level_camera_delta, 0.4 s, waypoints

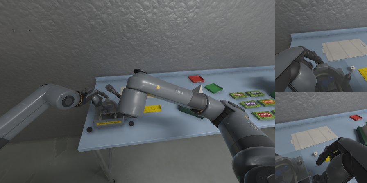R -53 393 363, -46 85 25, 60 9 80, 11, tips 17 27 123, 25 66 125, 6 44 75, -13 40 67. L -171 424 417, 57 82 8, 22 -5 -97, 51, tips 16 0 124, 28 -92 126, 6 -43 73, -13 -40 65. Base. Head -14 39. Camera 1404, 0 63 78, 100 0 0

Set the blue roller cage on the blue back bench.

R500500500500499500499t500499500i501500500m500500500r500500500 L499496498500499500485t502474500i498522499m500500496r500500496 B500500500 E500500
